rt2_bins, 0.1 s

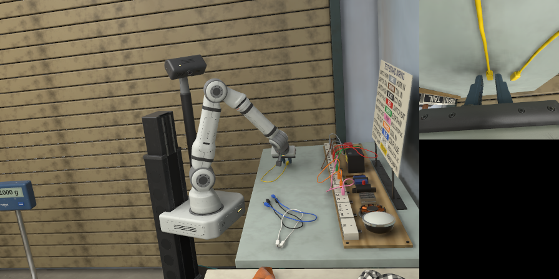R 324 379 843, -14 69 -71, -98 -20 0, 21. Base. Camera 1146 -1566 1534, -53 81 -25, 85 51 -12

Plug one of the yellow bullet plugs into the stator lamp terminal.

0 127 128 127 128 128 128 207 128 128 128
